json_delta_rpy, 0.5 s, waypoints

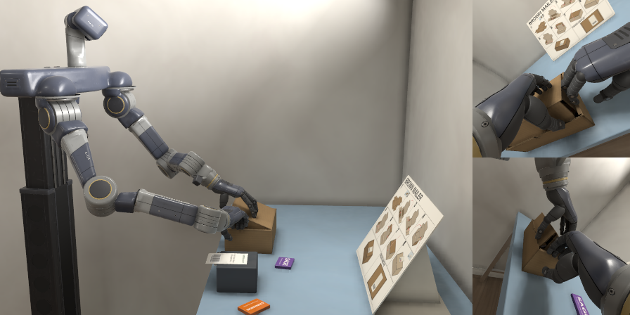R 576 -65 931, 10 55 -83, 15 81 56, 30, tips 15 24 124, 22 69 125, 4 70 126, -12 70 122, -27 72 109. L 584 7 957, 23 2 -97, -97 -11 -24, 83, tips 15 0 125, 21 -98 125, 4 -99 125, -13 -96 122, -28 -96 107. Base. Camera 917 -1586 1486, -21 96 -20, 98 21 -1

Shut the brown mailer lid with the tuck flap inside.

{"right": {"position": {"x": -2.0, "y": 0.2, "z": -7.4}, "rotation": {"roll": -1.0, "pitch": 0.5, "yaw": 0.2}, "grip": 0.29, "thumb": {"thumb_x": 0.1, "thumb_y": -0.9, "thumb_z": 0.0}, "index": {"index_x": -0.2, "index_y": -0.9, "index_z": -0.5}, "middle": {"middle_x": -0.1, "middle_y": -5.9, "middle_z": -1.9}, "ring": {"ring_x": 0.0, "ring_y": -0.1, "ring_z": 0.0}, "little": {"little_x": -0.1, "little_y": 0.6, "little_z": 0.0}}, "left": {"position": {"x": -40.9, "y": -0.8, "z": -19.3}, "rotation": {"roll": 0.3, "pitch": 0.5, "yaw": -2.5}, "grip": 0.91, "thumb": {"thumb_x": 0.1, "thumb_y": 5.1, "thumb_z": 0.2}, "index": {"index_x": 0.0, "index_y": -0.3, "index_z": 1.0}, "middle": {"middle_x": 0.1, "middle_y": 1.7, "middle_z": 0.8}, "ring": {"ring_x": 0.0, "ring_y": -3.4, "ring_z": 0.0}, "little": {"little_x": -0.1, "little_y": -2.9, "little_z": -1.9}}, "base": {"forward": -0.1, "left": 0.0, "turn_left": 0.0}}
